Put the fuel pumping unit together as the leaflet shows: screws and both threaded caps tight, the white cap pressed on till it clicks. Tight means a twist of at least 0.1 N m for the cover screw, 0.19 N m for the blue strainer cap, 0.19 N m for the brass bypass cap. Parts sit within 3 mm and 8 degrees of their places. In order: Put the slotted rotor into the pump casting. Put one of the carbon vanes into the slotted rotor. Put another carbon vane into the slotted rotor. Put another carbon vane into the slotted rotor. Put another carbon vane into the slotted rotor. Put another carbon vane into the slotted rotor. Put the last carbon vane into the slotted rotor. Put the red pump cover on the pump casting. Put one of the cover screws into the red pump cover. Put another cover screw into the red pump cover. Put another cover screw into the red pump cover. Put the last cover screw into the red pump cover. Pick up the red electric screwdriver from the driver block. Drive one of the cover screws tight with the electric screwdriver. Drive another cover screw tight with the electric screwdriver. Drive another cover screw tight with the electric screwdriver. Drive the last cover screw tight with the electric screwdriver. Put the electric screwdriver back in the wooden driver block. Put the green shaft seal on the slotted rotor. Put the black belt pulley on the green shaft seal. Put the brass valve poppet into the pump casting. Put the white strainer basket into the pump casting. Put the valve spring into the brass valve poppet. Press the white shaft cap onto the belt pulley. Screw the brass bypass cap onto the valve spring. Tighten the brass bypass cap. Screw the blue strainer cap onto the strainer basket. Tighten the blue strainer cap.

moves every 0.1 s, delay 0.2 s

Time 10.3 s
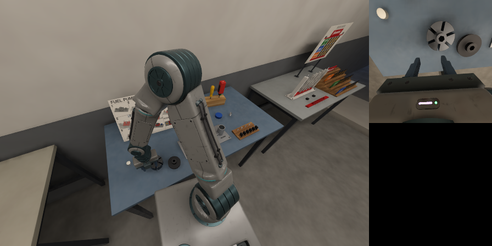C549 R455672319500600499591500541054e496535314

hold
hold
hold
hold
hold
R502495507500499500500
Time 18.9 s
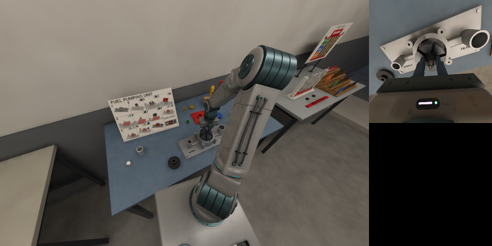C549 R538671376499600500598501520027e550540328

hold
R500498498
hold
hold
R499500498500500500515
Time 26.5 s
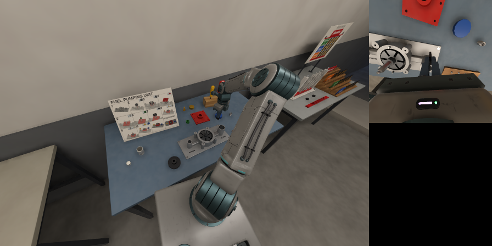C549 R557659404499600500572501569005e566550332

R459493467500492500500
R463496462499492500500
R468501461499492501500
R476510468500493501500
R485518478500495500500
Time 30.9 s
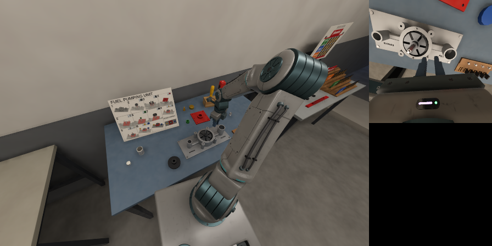C549 R558657383499600499573501569019e565539318

R553517505500508500500
R552517505500508499500
R552518504501508499500e526521503
R551519504501508499500e528523503
R550520504500508500500e526525505
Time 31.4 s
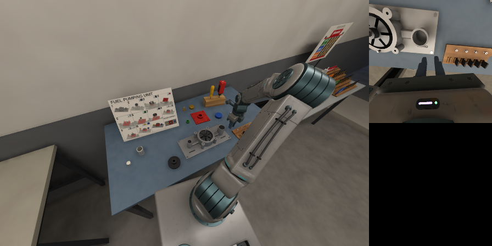C549 R587666385499600499582502557019e579550321

R547520505500508500500
R536517503500506499500
R523513502501504499500
R511507501
hold
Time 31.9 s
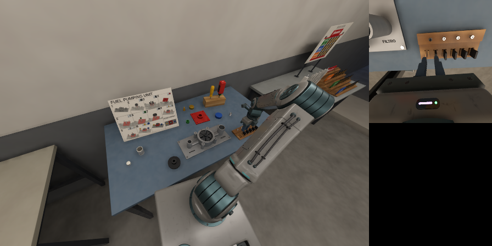C549 R610677387499600499589501546019e589561323

hold
hold
hold
R500500500
hold
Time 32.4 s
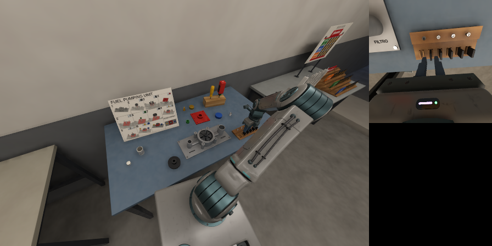C549 R612678387499600500590501545019e590562323

hold
R500507500
R501513500
R501514500
R500512500
R500507499
hold
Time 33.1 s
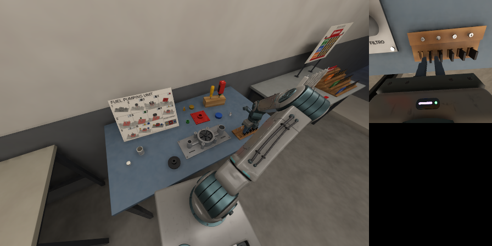C549 R612683387499600500590501545019e591565325

hold
R499500500500500500481
hold
hold
hold
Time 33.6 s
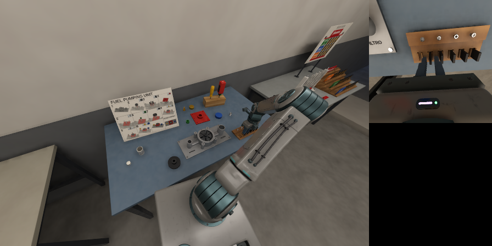C549 R612684387499600500590501545005e591565325

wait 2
R500484501500501500500
R498468502
R488461506500504500500
R476465510500507500500
R464472515499509500500
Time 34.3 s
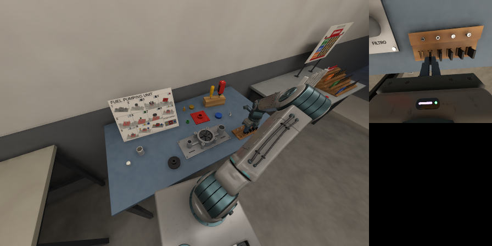C549 R611675388499600500590501543005e587559323

R456479515499509500500e477485506
R451487512500509500500
R450492508500509500500
R449495504500509501500
R448497501500509501500
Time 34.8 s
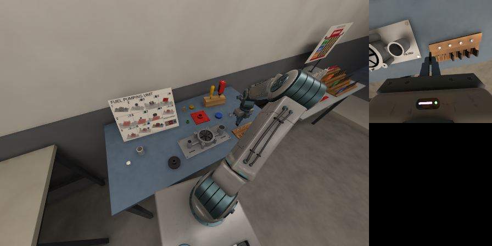C549 R589663395499600500596501527005e574550326

R449499497500509500500
R448501494500509500500
R449503489500509500500
R451504486500509500500
R453505483500509501500
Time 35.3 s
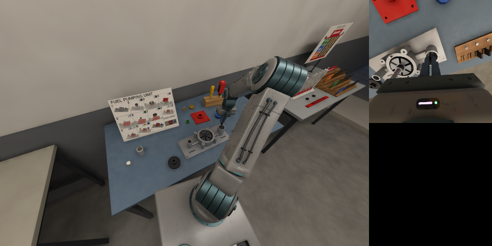C549 R561662394499600500599501511005e559543328

R458507481500508501500
R469508483500506500500
R479507488500505500500
R490504494
R497501498
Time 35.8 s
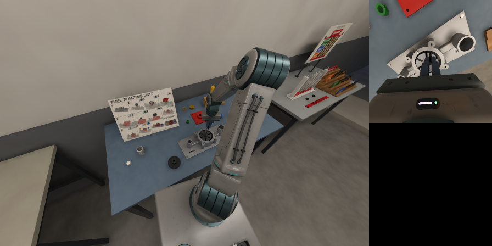C549 R540666385499600500600501496005e548539328

hold
hold
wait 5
R500507500e504505505
R500514500
R500516501
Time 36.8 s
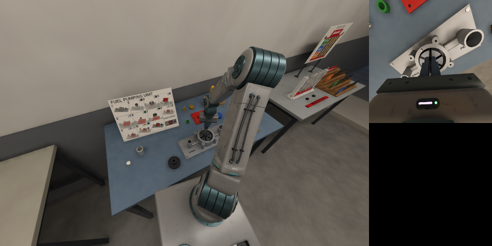C549 R538667384499600500600501495005e548540329

R500514500
R500515500
R500517500
R500511500
hold
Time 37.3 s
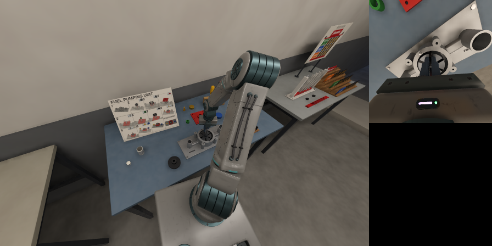C549 R539675384499600500600501495005e548544335

hold
hold
R500500500500500500514
hold
hold
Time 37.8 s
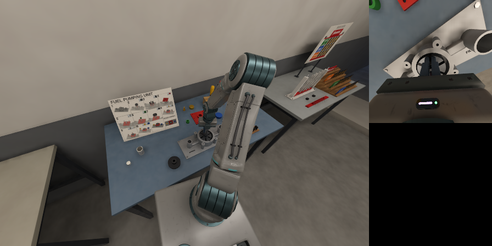C549 R538677384499600500600501495005e548545335

hold
hold
hold
R506490504500498500500
R514480508500496500500
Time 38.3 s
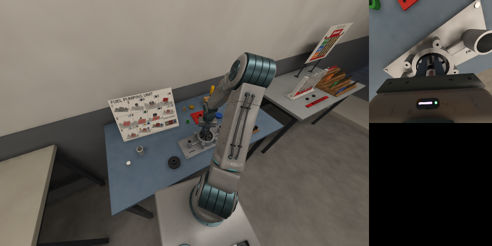C549 R538677384499600500600501495019e548545335

R527480515500494500500
R539486520500493500500
R546491521500492500500
R549494517500491500500
R550496514500491500500e531513498
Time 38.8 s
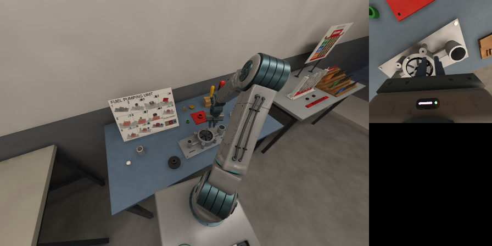C549 R554669392499600500600501506019e558545331

R550499512500491500500e531515498
R552501508500491500500e529515497
R552501504500492500500e527515496
R551502501500492500500e526515495
R551505499500491499500e526515494
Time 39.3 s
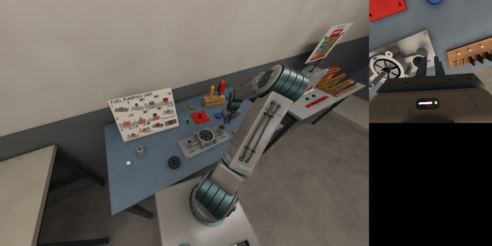C549 R582668397498600500597502523019e574553330

R551507495500491499500
R551508492501492500500
R548510488501492500500
R543513487500492500500
R530515490500494499500
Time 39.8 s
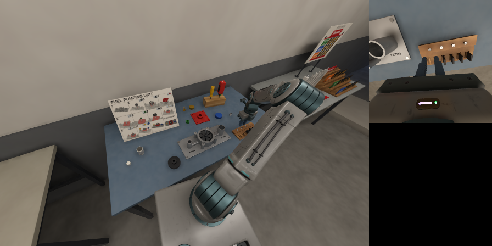C549 R609672394499600500592501538019e588562326

R518515493500496499500
R508509496
hold
R500499500500500500500
hold
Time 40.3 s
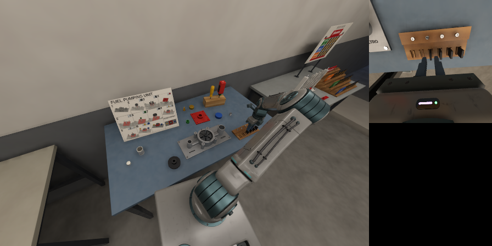C549 R619678391499600500590501544019e593567324

hold
hold
hold
R499507501
R500513500500501500500
R500515500
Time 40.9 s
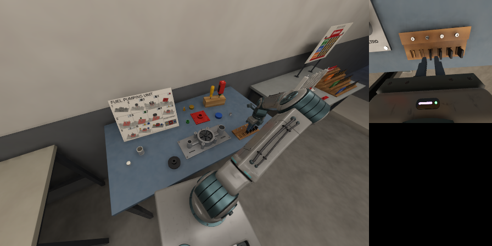C549 R619679391499600500590501545019e593567325

R500512500
hold
hold
R500500500501500500481
hold
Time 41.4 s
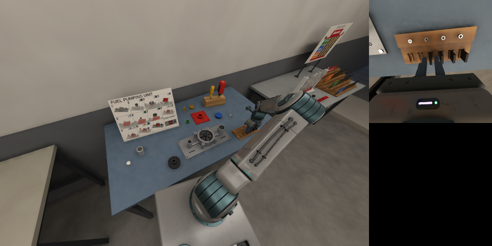C549 R619684391499600500590501544019e594570326

R500500500500500500500
hold
hold
hold
R499484500500501500500
R496468499500503500500
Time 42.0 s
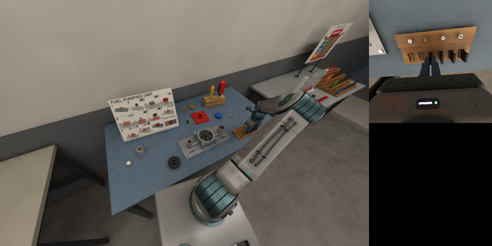C549 R619684391499600500590501544005e594570326

R484460497500509500500
R471461494500515500500e478466489
R461464493499518500500
R457467491499519500500
R455469491500520500500
